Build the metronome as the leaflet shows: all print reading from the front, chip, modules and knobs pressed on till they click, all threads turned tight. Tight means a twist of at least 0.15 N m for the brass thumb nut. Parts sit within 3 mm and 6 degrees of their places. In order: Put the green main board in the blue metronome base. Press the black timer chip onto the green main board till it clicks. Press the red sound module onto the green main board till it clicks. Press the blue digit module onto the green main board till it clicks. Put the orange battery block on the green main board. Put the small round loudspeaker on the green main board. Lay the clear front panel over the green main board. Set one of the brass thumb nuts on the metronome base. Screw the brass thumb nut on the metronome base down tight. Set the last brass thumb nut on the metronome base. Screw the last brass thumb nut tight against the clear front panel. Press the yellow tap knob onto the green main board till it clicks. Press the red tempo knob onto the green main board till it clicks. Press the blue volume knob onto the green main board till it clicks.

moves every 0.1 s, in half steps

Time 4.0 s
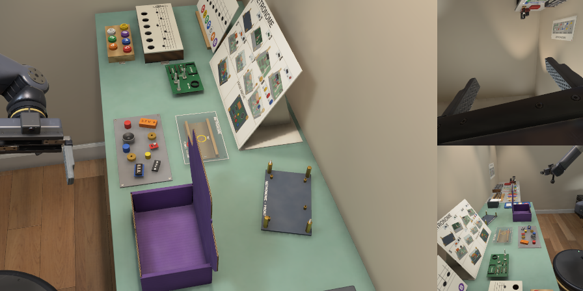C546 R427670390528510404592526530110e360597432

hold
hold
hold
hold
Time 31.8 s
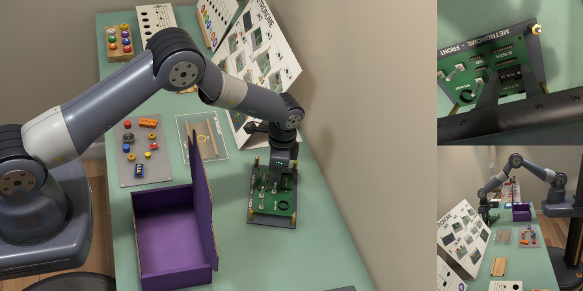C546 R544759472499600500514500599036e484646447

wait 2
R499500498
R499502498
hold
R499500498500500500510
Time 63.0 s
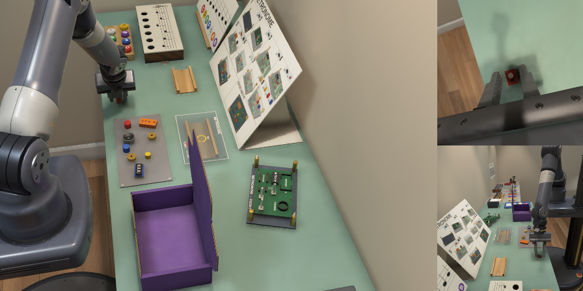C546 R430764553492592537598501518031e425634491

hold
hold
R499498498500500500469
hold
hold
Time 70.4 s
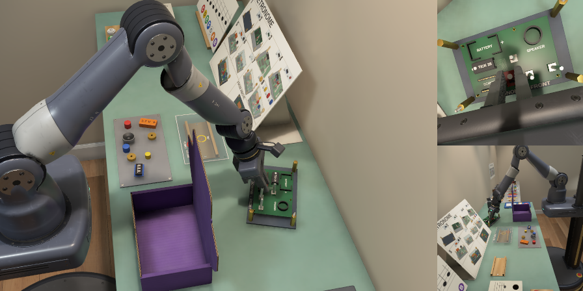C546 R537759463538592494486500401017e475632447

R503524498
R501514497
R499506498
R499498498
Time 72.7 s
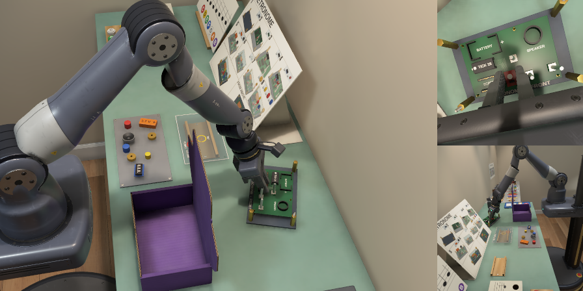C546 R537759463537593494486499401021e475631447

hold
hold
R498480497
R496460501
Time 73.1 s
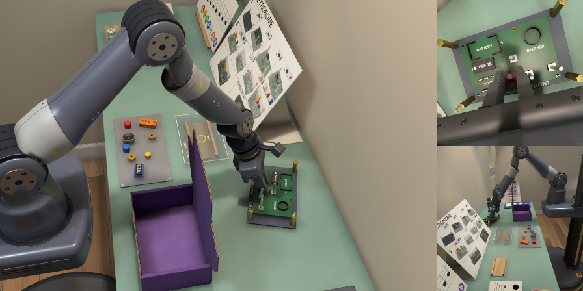C546 R537758463537593494486499401021e474630447

R480448516501498502500
R460450537501494504531
R444466560501492504500
R434484577501494504500
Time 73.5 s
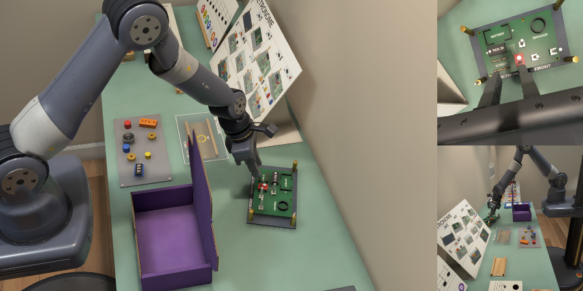C546 R530748470535594496489500401035e466623449

R426498580501494504500
R420500575501494504500
R408504561501494504500
R401508547502494503500
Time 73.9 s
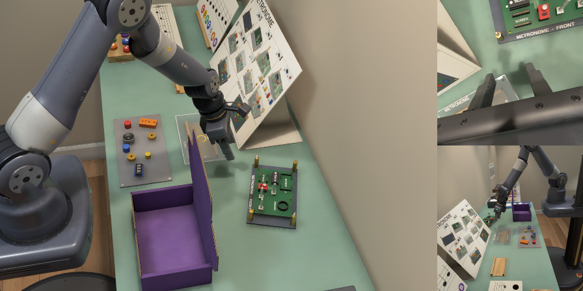C546 R512748486533595497494499400052e458621458

R396510526502494503500
R392512506501494504500
R393512489501496504500
R392514477501496504500
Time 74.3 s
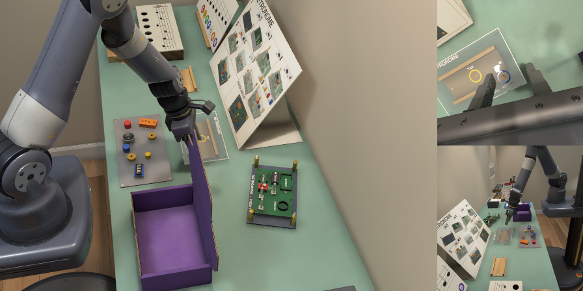C546 R490750489531595499497499400052e448617462

R392516467501494504500
R395518463501494504500
R397520464501496504500
R402522471501496504500
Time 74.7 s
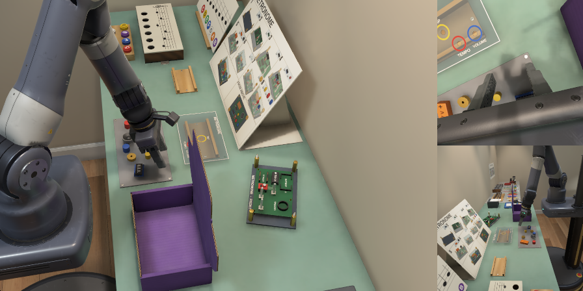C546 R467754481528596500501499400052e440615465

R421520481501496504500
R445514491
R471508496501498502500
hold
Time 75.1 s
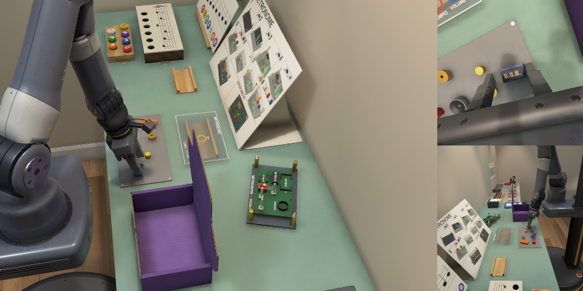C546 R455757479527596501504500400052e435616470

hold
hold
hold
hold
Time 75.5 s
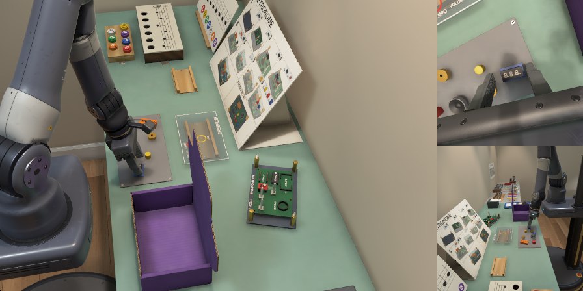C546 R455757479527596501504500400052e435616470

R504508495
R505518494
R504522495
R501518497
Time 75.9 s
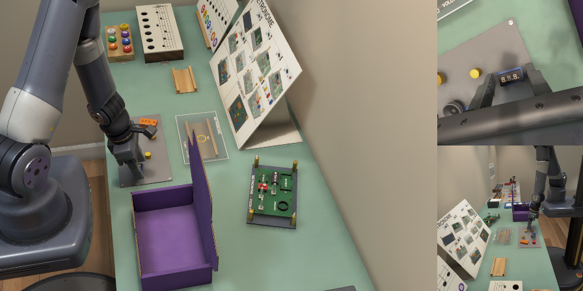C546 R455761478527596501504500400052e437619472

hold
R499502498
hold
R501500497500498500460
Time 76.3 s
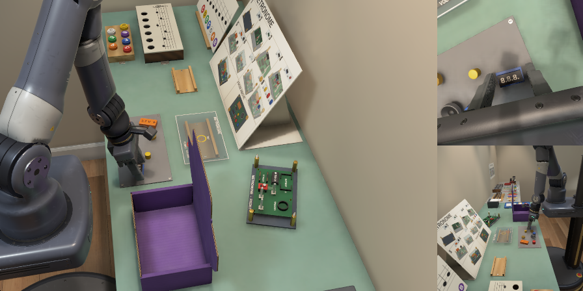C546 R455762478527596501504500400051e438620474

R502500499500498500460
R501498497500500500460
R499498498500500500490
R499500498500500500490
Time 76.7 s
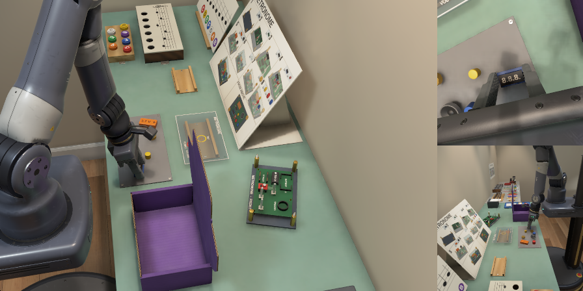C546 R455762478527596501505500400041e438620473

R500500500500500500490
hold
hold
hold
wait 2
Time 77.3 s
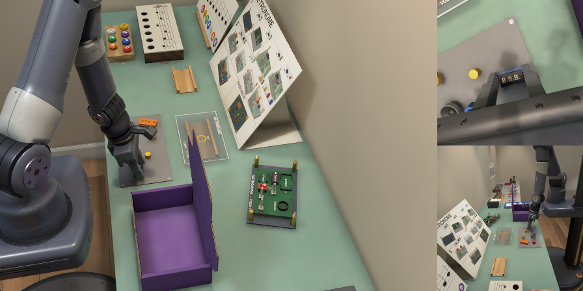C546 R455762478527596501505499400041e438620474

R501498497500500500511
hold
hold
hold
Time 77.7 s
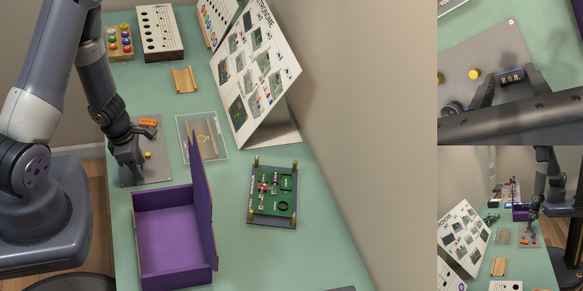C546 R455762478527596501505499400052e438620473

R499494498
R499486498
R501482497
R501480497
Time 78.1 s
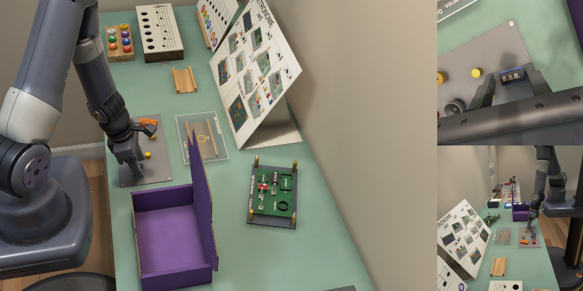C546 R455759478527596501505499400052e437618472

R499484498
hold
hold
R501500497
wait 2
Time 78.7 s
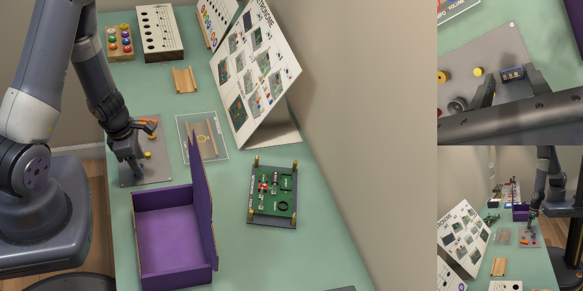C546 R455757478526596501505499400052e436616470

R501508497
R501516497502502499500
R499518498
R499516498
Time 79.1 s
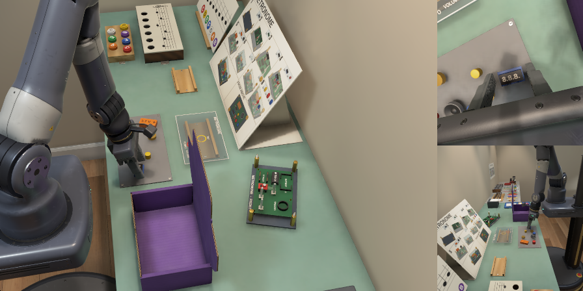C546 R455760478527596501504500400052e437619472

hold
hold
hold
R499500498500500500460
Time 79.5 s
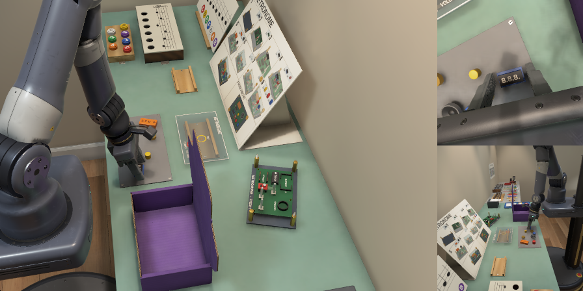C546 R455761478527596501504500400052e438620473

R499500498500500500460
R501500497500500500460
R501498497500500500490
R501498497500500500490
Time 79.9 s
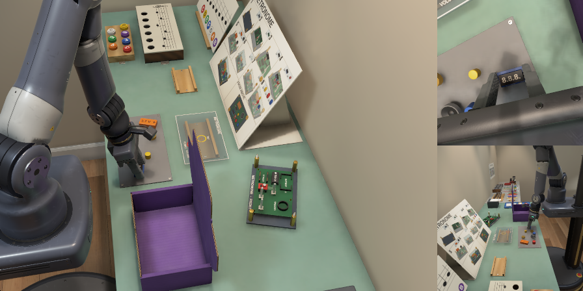C546 R455761478527596501504500400041e438620473

R499500498500500500490
R499500498
hold
hold
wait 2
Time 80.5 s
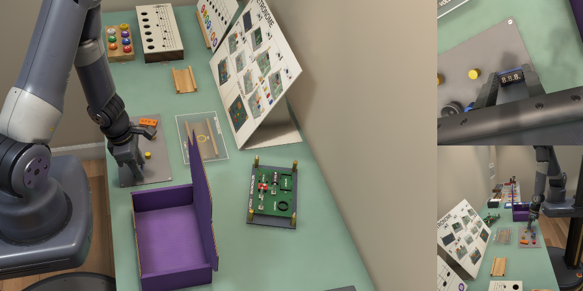C546 R455761478527596501504500400041e438620474

R501498497500500500512
hold
hold
hold
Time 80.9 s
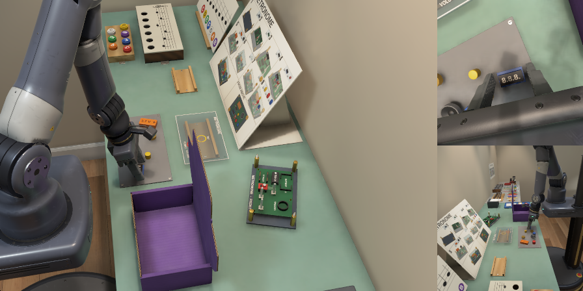C546 R455761478527596501504499400053e438620473

R499494498
R499486498
R499482498
R501480497
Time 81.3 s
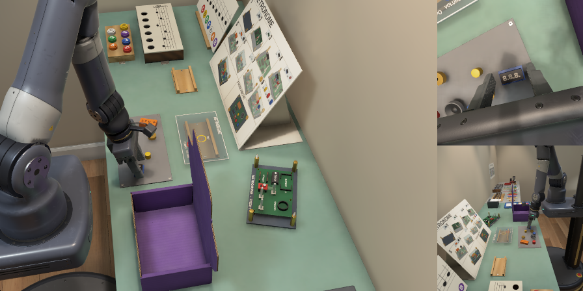C546 R455759478527596501504500400053e437618472

R501484497
hold
hold
hold
hold
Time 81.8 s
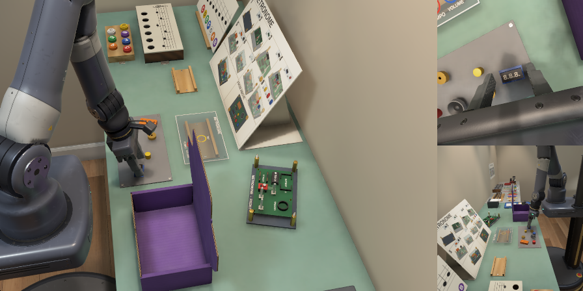C546 R455757478527596501504500400053e436616470

R499508498500498500500
R500516500
R500520500
R499516498
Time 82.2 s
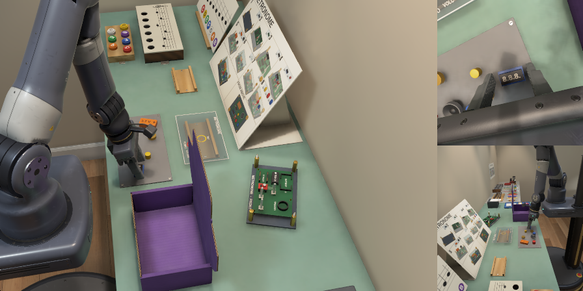C546 R455761478527596501505499400053e437619472

R499508498
hold
hold
R501500497500500500460
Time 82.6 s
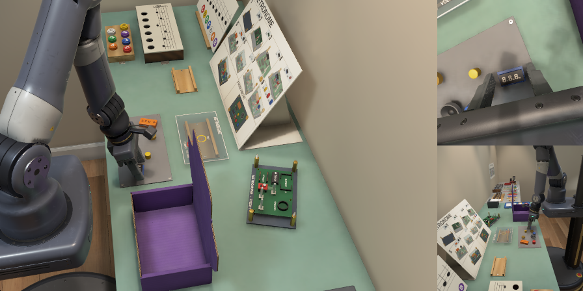C546 R455761478527596501505499400051e438620473

R501500497500500500460
R500500500500500500460
R500498500500500500490
R499498498502500499490
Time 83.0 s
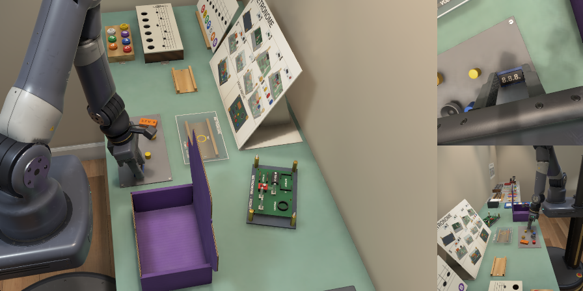C546 R455761478527596501505499400041e438620474

R501498497502500499490
hold
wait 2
R499500498
hold
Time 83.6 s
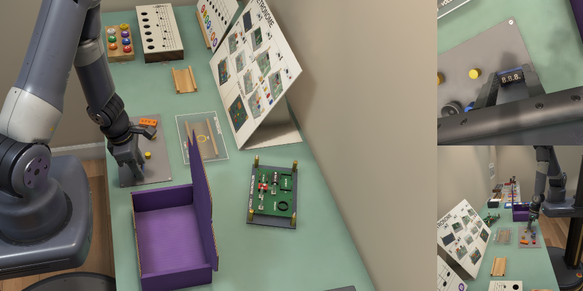C546 R455761478527596501505500400041e438620474

hold
hold
R501498497501500502512
hold
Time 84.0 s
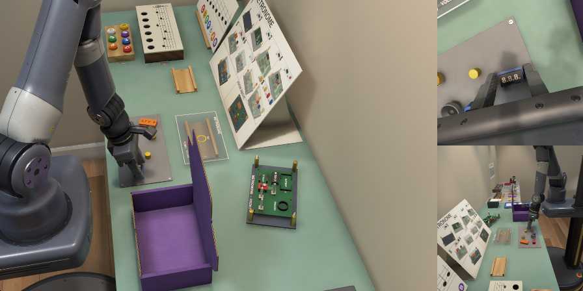C546 R455761478527596501505500400051e438620473

R499500498500500500500
R499500498
R501494497
R501486497
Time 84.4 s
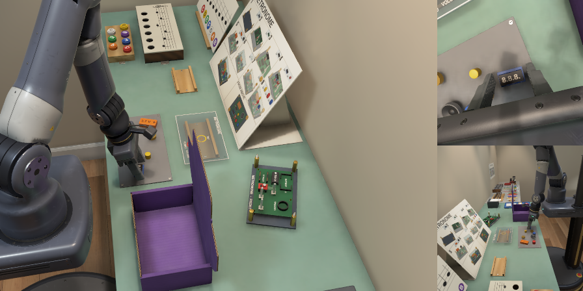C546 R455761478527596501505500400053e438619473

R499480498
R499480498
R499484498
hold
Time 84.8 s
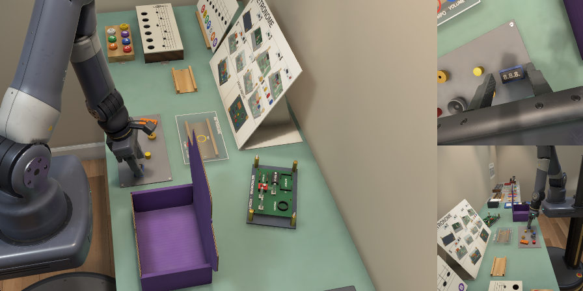C546 R455757478527596501505500400053e436616470

hold
R501500497
hold
R501504497
R501512497
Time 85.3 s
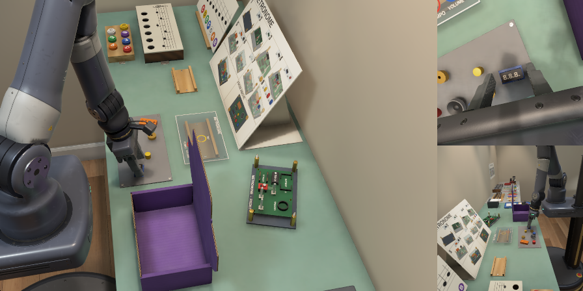C546 R455758478527596501505500400053e436616470

R501518497500498500500
R499518498
R499514498
hold
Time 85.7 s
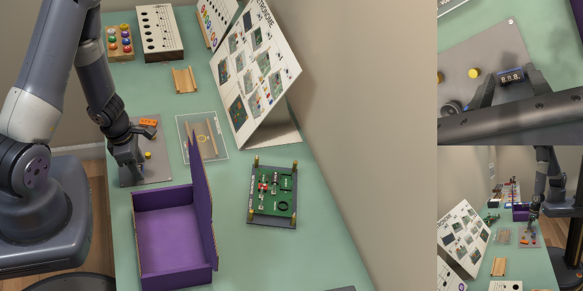C546 R455761478527596501506500400053e438620473

hold
hold
R501498497500500500460
R501498497500500500460
R499500498500500500460
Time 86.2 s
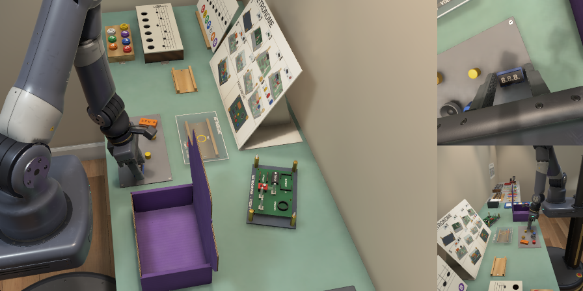C546 R455761478527596501506500400044e438620473

R499500498500500500460
R500500500500500500490
R502500499500500500490
R502500499500500500490
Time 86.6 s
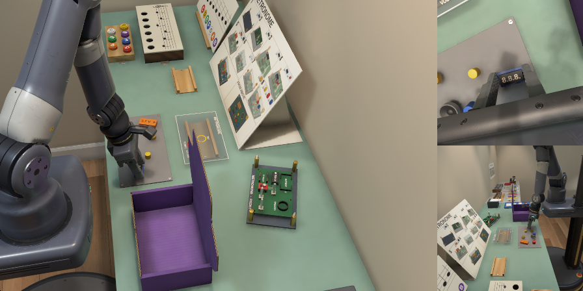C546 R455761478527596501506499400041e438620473

hold
hold
hold
R499500498501500502490
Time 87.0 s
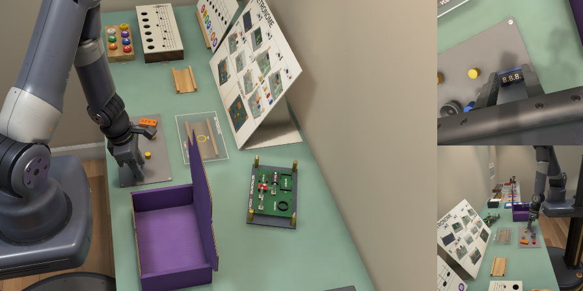C546 R455761478527596501506499400039e438620473

R500500500500500500490
R500500500500500500490
hold
R500500500501500502513
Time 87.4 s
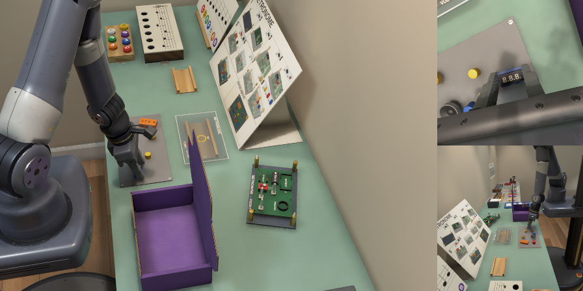C546 R455761478527596500506499400039e438620473

hold
hold
R501498497
hold
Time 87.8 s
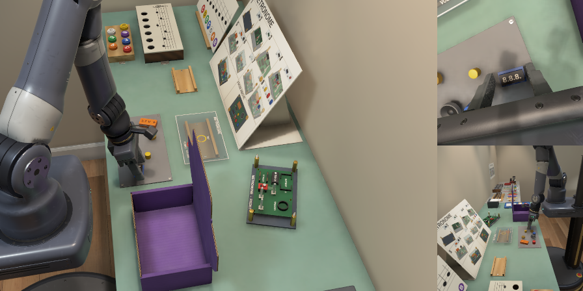C546 R455761478526597501506499400052e438620473

R501490497
R499482498
R499480498
R501482497
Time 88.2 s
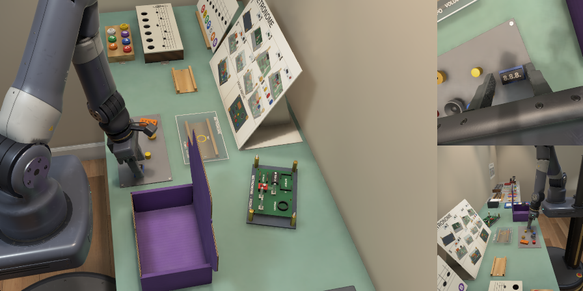C546 R455758478526597501505499400052e437617471

R501488497
hold
hold
hold
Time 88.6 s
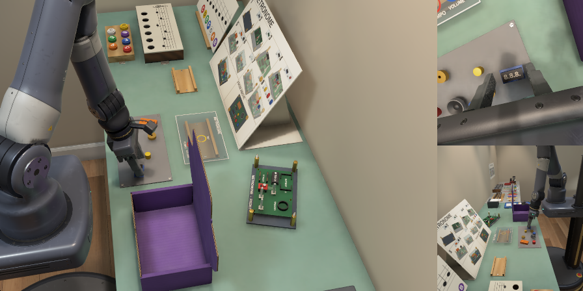C546 R455757478526597501506499400052e436616469

R501508497501500497500
R499516496
R498518497
R499516498
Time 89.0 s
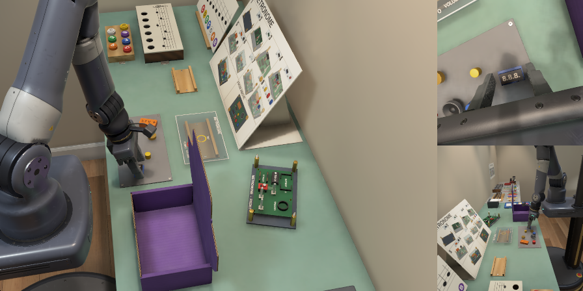C546 R455760478527596501505499400052e437618472

R500510500
hold
hold
R499500498501500502460
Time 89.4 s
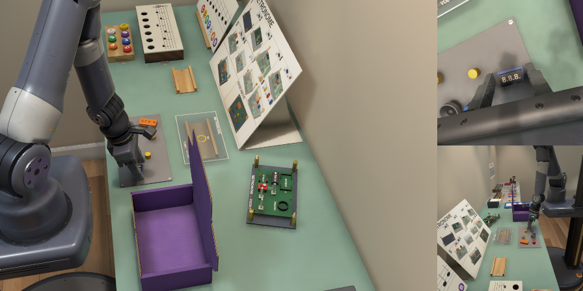C546 R455761478527596501506499400052e438620474

R499500498500500500460
R501498497500500500460
R501498497500500500490
R501498497500500500490
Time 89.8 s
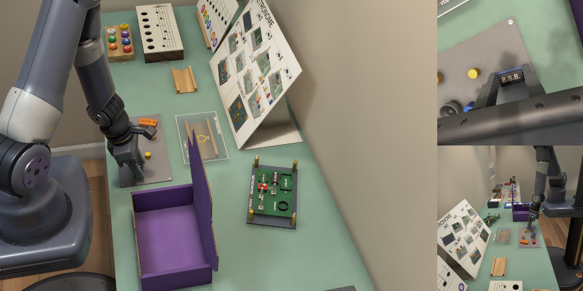C546 R455761478527596501505499400041e438620473

R499500498500500500490
hold
hold
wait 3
R501498497502500499512
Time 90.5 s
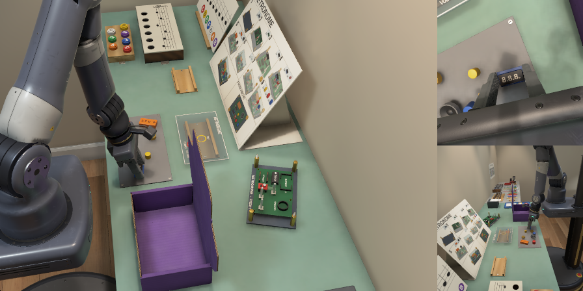C546 R455761478527596501505499400041e438620474

hold
hold
hold
R499494498
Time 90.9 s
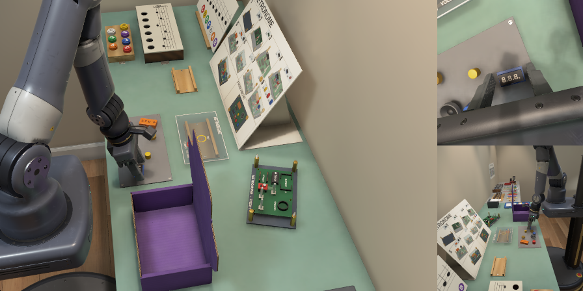C546 R455761478528596501505500400053e438620473

R499486498
R499482498
R501480497
R501484497
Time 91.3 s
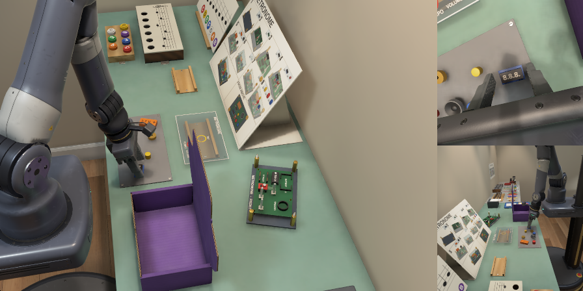C546 R455758478527596501505500400053e436617471

hold
hold
hold
hold
R500508500
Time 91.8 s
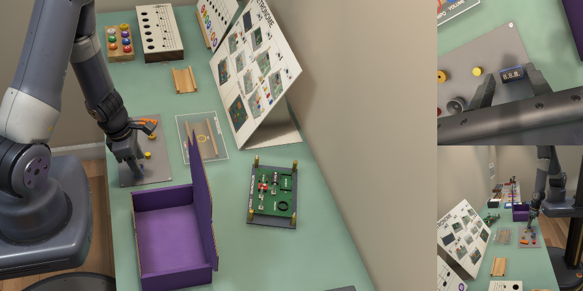C546 R455757478527596501505500400053e436616470

R500516500499498503500
R501516497
R501514497
R499508498
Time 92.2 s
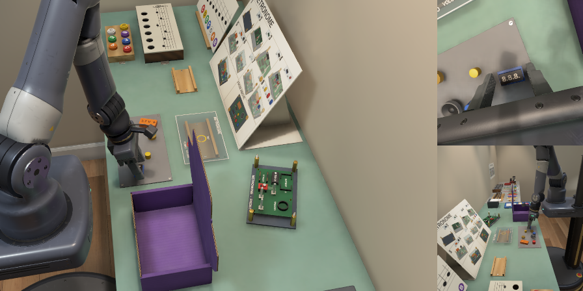C546 R455760478526596501506499400053e438619472

hold
hold
R501500497500500500460
R501500497500500500460
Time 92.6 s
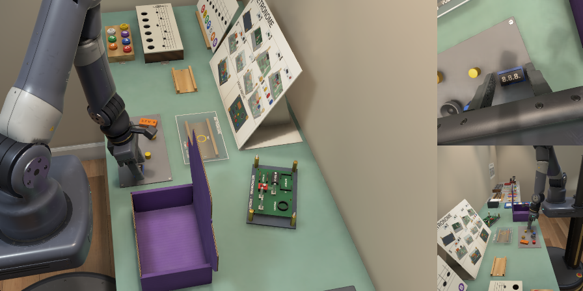C546 R455761478526596501506499400047e438619473

R499500498500500500460
R499498498500500500462
hold
hold
